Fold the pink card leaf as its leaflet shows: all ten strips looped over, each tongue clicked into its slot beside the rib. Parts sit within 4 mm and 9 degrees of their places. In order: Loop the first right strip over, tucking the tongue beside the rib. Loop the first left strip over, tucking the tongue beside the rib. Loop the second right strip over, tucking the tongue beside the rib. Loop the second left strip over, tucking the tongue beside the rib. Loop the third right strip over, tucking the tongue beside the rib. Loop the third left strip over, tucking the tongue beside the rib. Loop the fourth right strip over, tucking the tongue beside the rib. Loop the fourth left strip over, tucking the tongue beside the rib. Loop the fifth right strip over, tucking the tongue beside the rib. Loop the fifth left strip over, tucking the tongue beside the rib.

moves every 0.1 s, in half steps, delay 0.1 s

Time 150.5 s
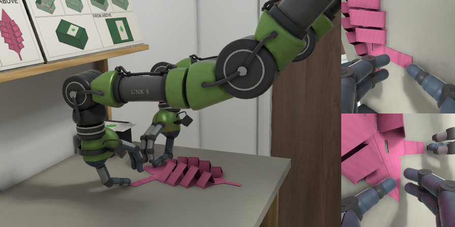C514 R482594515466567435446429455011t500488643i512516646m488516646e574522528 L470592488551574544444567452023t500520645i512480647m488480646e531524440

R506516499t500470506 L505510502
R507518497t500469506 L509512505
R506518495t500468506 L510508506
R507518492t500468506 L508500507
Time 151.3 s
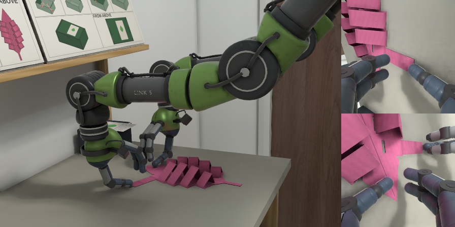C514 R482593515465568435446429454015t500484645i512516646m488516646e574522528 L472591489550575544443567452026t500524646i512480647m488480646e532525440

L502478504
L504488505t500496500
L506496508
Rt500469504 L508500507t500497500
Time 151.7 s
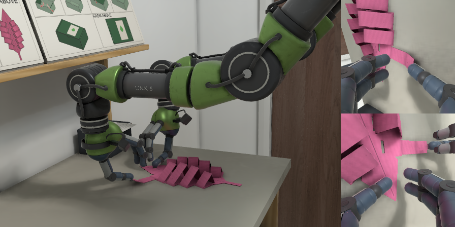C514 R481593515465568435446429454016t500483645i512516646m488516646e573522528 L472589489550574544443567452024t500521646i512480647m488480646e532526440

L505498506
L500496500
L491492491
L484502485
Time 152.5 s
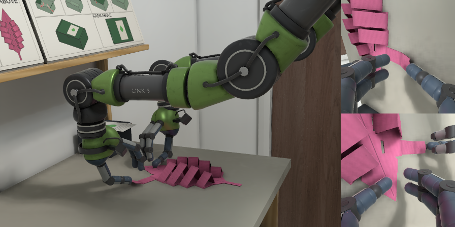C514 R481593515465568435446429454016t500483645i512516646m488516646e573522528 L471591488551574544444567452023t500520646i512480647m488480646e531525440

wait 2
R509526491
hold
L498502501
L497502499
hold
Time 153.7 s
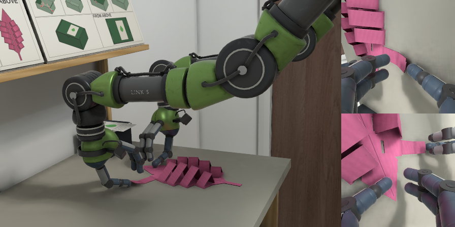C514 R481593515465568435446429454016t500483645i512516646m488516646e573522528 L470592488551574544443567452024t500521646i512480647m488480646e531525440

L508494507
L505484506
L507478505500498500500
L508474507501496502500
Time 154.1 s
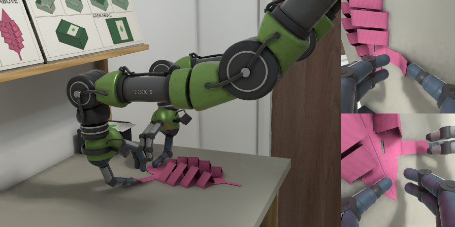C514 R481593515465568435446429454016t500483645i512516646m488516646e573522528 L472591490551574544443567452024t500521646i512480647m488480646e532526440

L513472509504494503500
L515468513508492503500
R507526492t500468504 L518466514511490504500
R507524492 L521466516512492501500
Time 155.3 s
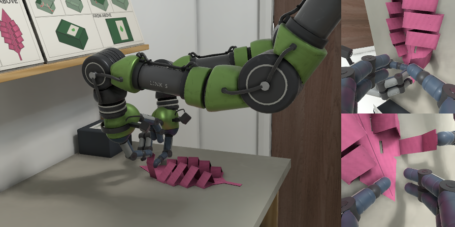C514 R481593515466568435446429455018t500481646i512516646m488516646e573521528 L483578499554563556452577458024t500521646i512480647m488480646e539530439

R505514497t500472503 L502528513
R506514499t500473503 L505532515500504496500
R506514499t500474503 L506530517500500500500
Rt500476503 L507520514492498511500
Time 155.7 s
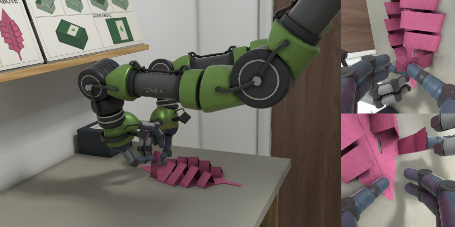C514 R481592515466568435446429455020t500479646i512516646m488516646e573521528 L483583501558560555454580461023t500521646i512480647m488480646e537529440

L510508511484498521500
Rt500477503 L511500508476496529500
Rt500478503 L511500508475496532500
L511500508476496534500
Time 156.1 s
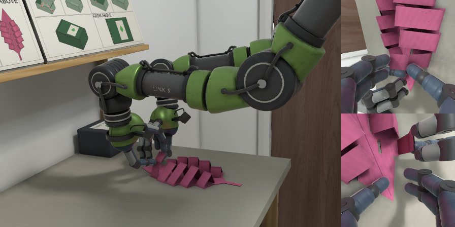C514 R481592515466567435446429455020t500479646i512516646m488516646e573521528 L485585502549572549446569453024t500521646i512480647m488480646e543532441

Rt500479503 L510500506476498534500
Rt500480503 L508500507476498534500
L508502507476498534500
Rt500481504 L508504507476498534500
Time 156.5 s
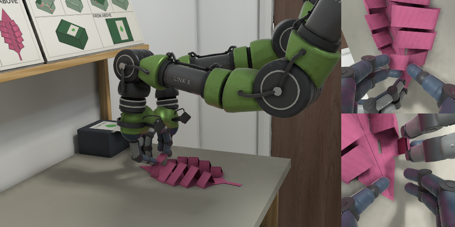C514 R481592515466567435446429455020t500479646i512516646m488516646e573521528 L486585503532587539434549443024t500521646i512480647m488480646e551535442

Rt500482504 L507504505476498534500
L507506505479498535500
Rt500483503 L507508505481498534500
L505514502490498525500
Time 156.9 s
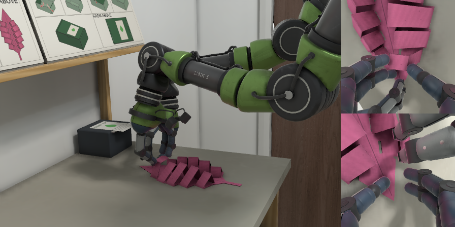C514 R481592515466567435446429455019t500480647i512516646m488516646e573521528 L486586504512596527427527437024t500521646i512480647m488480646e557537443

Rt500483503 L501522497501498515500
L495526494512496503500
Rt500484503 L494528492518496496500
L495522494513498496500
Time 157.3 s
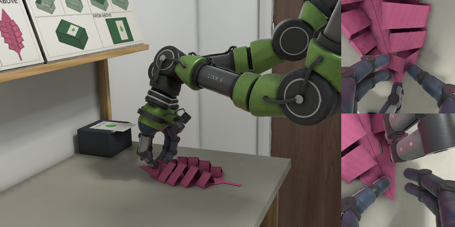C514 R481592515466567435446429455018t500480647i512516646m488516646e573521528 L486590504504596528426521436024t500521646i512480647m488480646e560539440

Rt500485502 L498516496504500503500
L500510500
hold
Rt500485503
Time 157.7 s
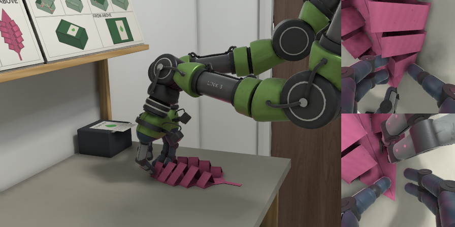C514 R481593515466568435446429455017t500481646i512516646m488516646e573521528 L486593503504595531426523436024t500521646i512480647m488480646e561539439

hold
hold
hold
Rt500486503 L505506502493500508500
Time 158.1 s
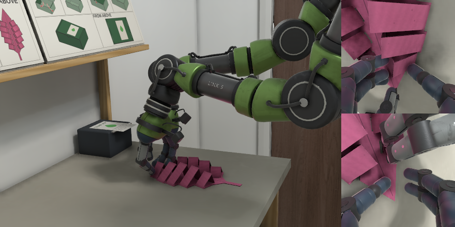C514 R481593515466568435446429455017t500481646i512516646m488516646e573521528 L486593503503595531426523436024t500521646i512480647m488480646e561539439

L508510503486500513500t500500499
L508510503
L503508501
R504510498 L499506498
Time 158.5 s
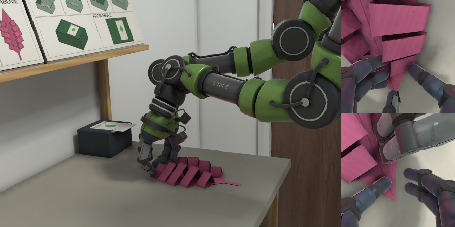C514 R481593515466568435446429455017t500481646i512516646m488516646e573521528 L486594503497597525425515435025t500521645i512480647m488480646e562539440

L498506496t500498500i500504499m500502500
Rt500487502 L497508495502500499500t500496499i500505498m500504499
L497506495503500496500
L498506496
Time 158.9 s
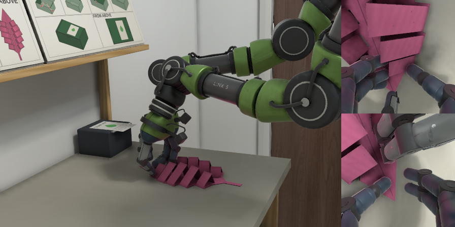C514 R481593515466568435446429455017t500482646i512516646m488516646e573521528 L486594503497597525425515435023t500520644i512479647m488481646e562539440

Rt500487503 L502504499
L503504501
L505504502503500496500
Rt500488503
Li500506499
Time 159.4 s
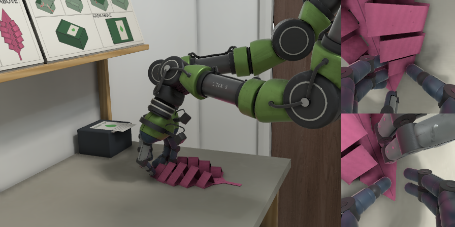C514 R481593515466568435446429455017t500481645i512516646m488516646e573521528 L486594503499596526425516435023t500520644i512479647m488481646e562539440

L503504501
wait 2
R504506498 L503496501502502495500t500497500i500504499m500502500
R504502498t500489503 L501488502503502492500t500499500i500502499m500499500
R502484495 L501480502504500489500t500501501i500499500m500497501
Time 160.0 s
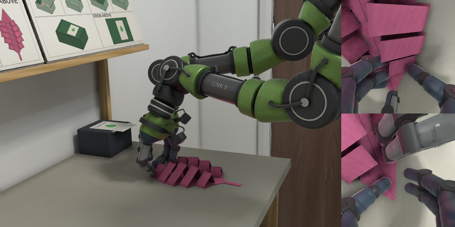C514 R481593515466568435446429455017t500481645i512516646m488516646e573521528 L486594503499596527425517436023t500521644i512480647m488482646e562539440

R501466493t500489503i500501500m500501500 L499472498506498488500t500502501i500498500
R504456494503496501500 L497460490506496486500m500497500
R510452497505494502500t500499500i500502500m500503500 L496450482509494482500
R527450509508492503500t500507498i500502500m500502500 L494446474511494481500t500501500
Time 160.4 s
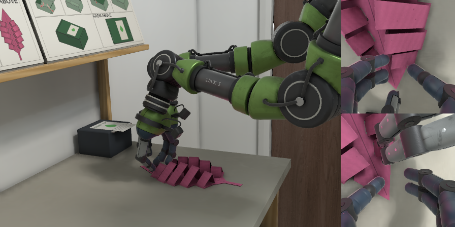C514 R481587514466568435446429454029t500471648i512517646m488517646e575523527 L486589503507595530428526436026t500522645i512479647m488479647e559538440

R543448519511490504500t500507497i500503500m500503500 L492450464510494480500t500501500i500499500
R555452531512488506500t500505498 L490456456510494480500
R564460536512486506500t500499499i500504500m500505500 L490462452510494480500t500504500i500496500m500496500
R567468539512488506500t500494500i500508500m500508500 L488468448510494480500t500506500i500494500m500494500
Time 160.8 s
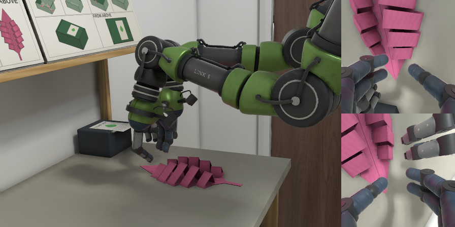C514 R488579518468572438451431446025t500478646i512520646m488520647e584529526 L484580497517592536434538435028t500523646i512478647m488478646e555538438

R570474539512488506500t500497500i500504500m500504500 L487474446510494480500t500504500i500496500m500496500
R571480541512488506500t500491500i500510500m500510500 L486478444509494478500t500509500i500491500m500491500
R572484543512486506500t500497500i500504500m500504500 L486482443509494478500t500504500i500496500m500496500
R571488546513486505500t500490500i500511500m500511500 L484486443510492480500t500510500i500489500m500489500
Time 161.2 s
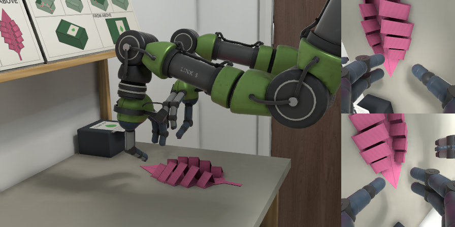C514 R500575525470575441458434438040t500471646i512528647m488528647e594535527 L482576487527586543443550435043t500531646i512471647m488470647e551537435

R568492545512488503500t500497500i500503500m500503500 L484490443510494480500t500503500i500496500m500497500
R558496541510490502500t500490500i500510500m500510500 L484492452509494482500t500510500i500490500m500490500
R542498531506492504500t500487500i500512500m500512500 L487494464507496488500t500511500i500489500m500489500
R523498520 L492496479
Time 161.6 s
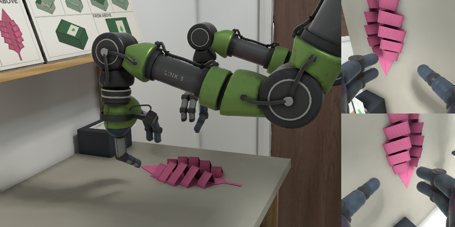C514 R511573533473578444464438431057t500462646i512536647m488536647e601538527 L479574478535580549452560436060t500539646i512462647m488462647e546536432

R511500508503498501500i500507500
hold
hold
R502498499
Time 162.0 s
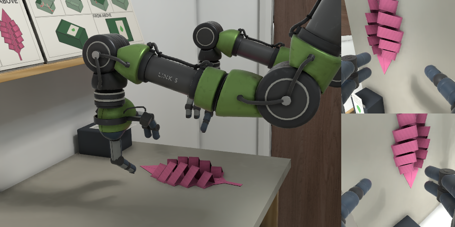C514 R513574534473579445465439429075t500453646i512545647m488545647e602539527 L478573477536579550453562437075t500546646i512455647m488455647e546535431

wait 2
R504498500 L504498500
R505498502
L504498500
hold
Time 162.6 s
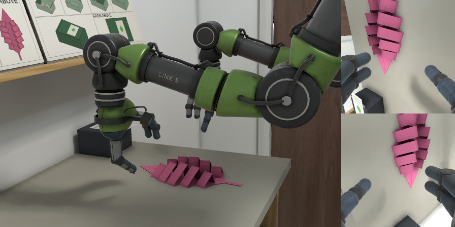C514 R514573535473579445465439429075t500453646i512545647m488545647e603539527 L478573477536579550453562437075t500546646i512455647m488455647e546536431

hold
R502498499
hold
hold
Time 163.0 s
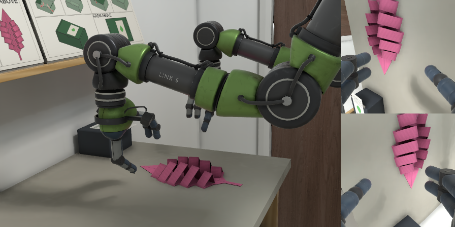C514 R514573535473579445465439429075t500453646i512545647m488545647e603539527 L478573477536579550453562437075t500546646i512455647m488455647e546536431

hold
hold
hold
hold
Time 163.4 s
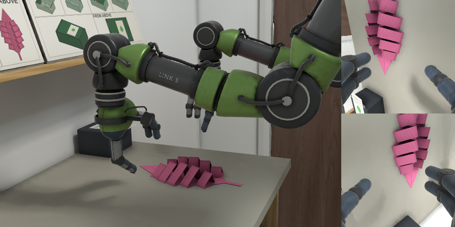C514 R514573535473579445465439429075t500453646i512545647m488545647e603539527 L478573477536579550453562437075t500546646i512455647m488455647e546536431

done
